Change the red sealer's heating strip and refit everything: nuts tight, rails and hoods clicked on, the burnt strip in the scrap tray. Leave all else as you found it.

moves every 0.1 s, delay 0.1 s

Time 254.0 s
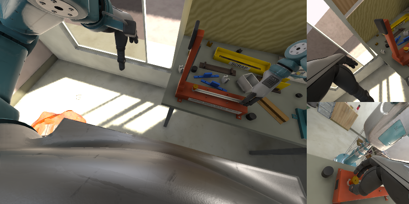C565 R608621307499600501430500428032t515523625i524570626m507570626e619557259 L481566320500600500477500403096t515512623i521394624m504394625e411548313

R502500501499471498500
hold
hold
hold
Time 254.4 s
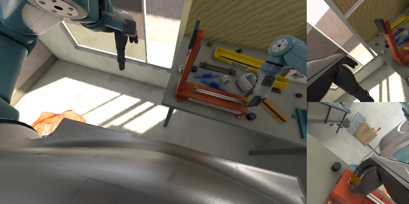C565 R608621307500600500460500408032t515523625i524570626m507570626e614555265 L481566320500600500477500403096t515512623i521394624m504394625e411548313

R500500500500500500500t500505500i499495500m500495500
Rt500506500i499494500m500494500
Rt500506500i500494500m500494500
Rt500503500i500494500m500494500
Rt500500499i500494500m500494500
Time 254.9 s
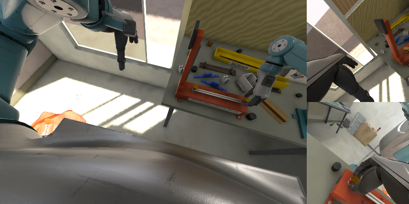C565 R608621307500600500460500408023t515527625i524565626m507565626e614555265 L481566320500600500477500403096t515512623i521394624m504394625e411548313

Ri500494500m500494500
Rt501504499i500498499m499498499
Rt501509499i499498499m499497498
Rt502514497i499497498m499496497
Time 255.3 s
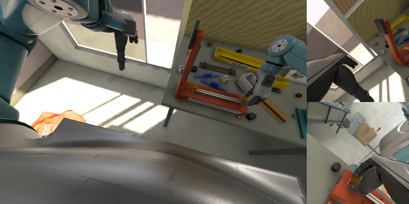C565 R608621307500600500460500408020t515526624i524560626m507561627e614555265 L481566320500600500477500403096t515512623i521394624m504394625e411548314

Ri499496498m500495497
R500500500500507500500i499494498m500494497
R499500500500527500500m500494498
R499500500501546500500
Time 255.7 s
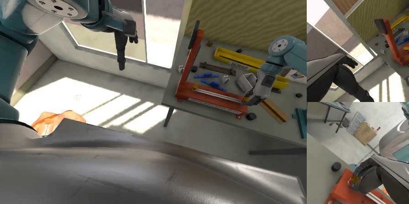C565 R608621307500600500457500410017t515529624i524561625m506562625e615556265 L481566320500600500477500403096t515512623i521394624m504394625e411548313

R500500500501555500500t500511497
R500500500500556500500e523500462
R500500500500556501500
R500500501501556501500
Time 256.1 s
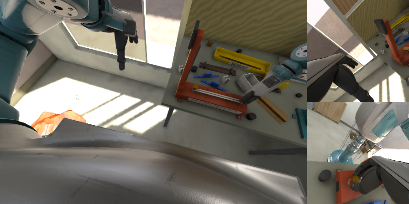C565 R608621308501600500407501462017t515529624i524561625m506562626e622557253 L481566320500600500477500403096t515512623i521394624m504394625e411549313

R500500501501557500500
R500500501500556500500e517486453
R501500501501553500500
R501501501501549500500
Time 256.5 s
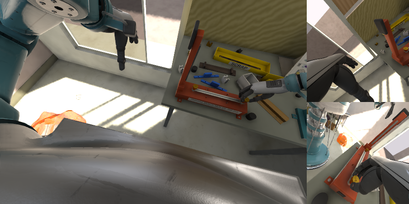C565 R608621308501600499410501543017t514529624i524561625m506562626e631554233 L481566320500600500477500403096t515512623i521394624m504394625e411549314

R501500501501543500500
R501500501501537500500
R501500500501534500500
R501500500500533500500
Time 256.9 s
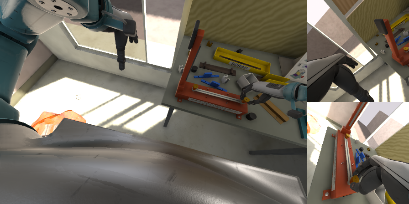C565 R608621308501600499453501588017t515529624i524561625m506561626e633549222 L481566320500600500477500403096t515512623i521394624m504394625e411548314

R501501500500534501500
R501501500500535500500
R501500500500538500500
R501500501501546500500
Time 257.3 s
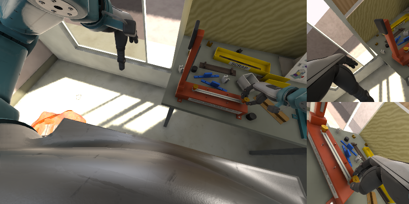C565 R608621308500600499500501600017t515529624i524561625m506562626e633549220 L481566320500600500477500403096t515512623i521394624m504394625e411548313

R502500501501552500500
R502500500501555500500
R502500500500556499500
R502500500500557499500e481525543
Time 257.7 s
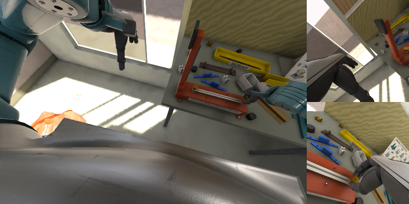C565 R609621308499600500566500575017t515528624i524561625m506561626e631557228 L481566320500600500477500403096t515512623i521394624m504394625e411548314

R501500499500550499500
R501500499499529499500
R501500499499510500500
hold
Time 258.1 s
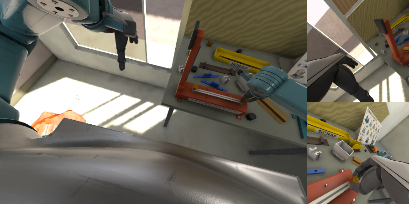C565 R609622308500600500598500519017t514528624i524560625m506561626e624566242 L481566320500600500477500403096t515512623i521394624m504394625e411549313

hold
R501500500500503500500t501508498i499497499m500497498
R501500500500506500500t500502500i500499500m500499500
R500500500499502500500t500499500i500501500m500501500
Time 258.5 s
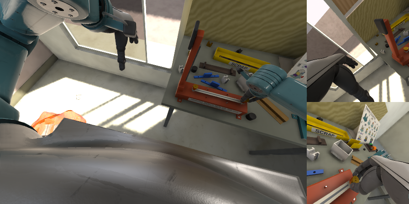C565 R609622308500600501599500515018t514528624i524560625m506561625e623566243 L481566320500600500477500403096t515512623i521394624m504394625e411549313

R500500500499492500500t500499500i500502500m500502500
R500500500500472500500t500499500i500502500m500502500
R500500500500454500500t500498500i500503500m500503500
R500500500500445500500t500494500i500508500m500508500
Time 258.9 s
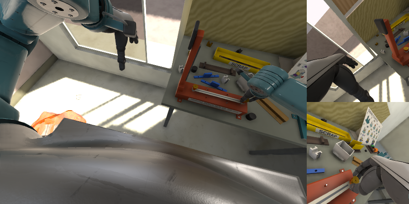C565 R609622308500600500596500529022t514526625i524562625m506563626e625565240 L481566320500600500477500403096t515512623i521394624m504394625e411549313

R500500500500443501500t501495500e517470460
R499500500500444501500t501497500
R498500499500446501500t501502500
R499500500500453501500
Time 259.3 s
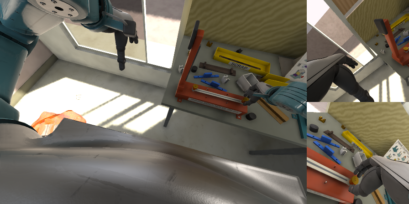C565 R609622308500600499545500589034t515521625i524569625m506570626e632554224 L481566320500600500477500403096t515512623i521394624m504394625e411549313

R500499501501461501500
R500499500501466500500
R500499500501467500500
R500500500500467500500e500497509
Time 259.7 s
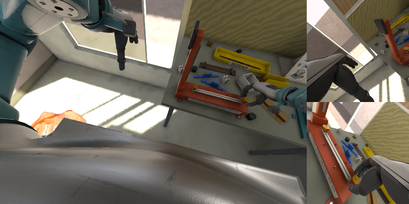C565 R608622308500600500486500599032t515523625i524570625m506571626e633549220 L481566320500600500477500403096t515512623i521394624m504394625e411549313

R500500501500467500500
R499500500500465500500
R499500500500460500500
R498499500500455501500
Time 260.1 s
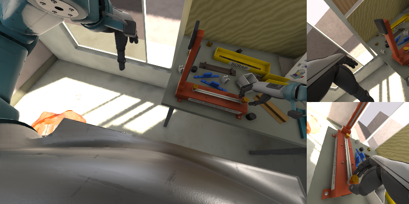C565 R609622308501600500441501581032t515523625i524570625m506571626e633549224 L481566320500600500477500403096t515512623i521394624m504394625e411549313

R498499500500450501500
R499500499500446500500
R500500499500444499500e483508549
R500500499500444499500
